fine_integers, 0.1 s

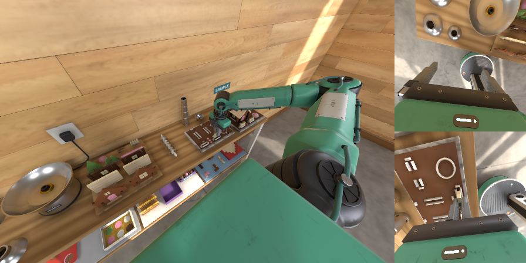R 441 -460 66, 1 0 -100, -100 6 -1, 8. L 450 373 315, 0 0 -100, 0 -100 0, 110. Base. Camera 117 -51 599, 54 -44 -71, -63 -78 0
44114,-45990,6599,-21511,22835,-46,756,44969,37307,31466,31405,6,-74,11000,0,0,0

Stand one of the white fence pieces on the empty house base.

44215,-46151,6311,-21508,22837,-52,655,44945,37288,31493,31395,8,-67,11000,2,3,-1
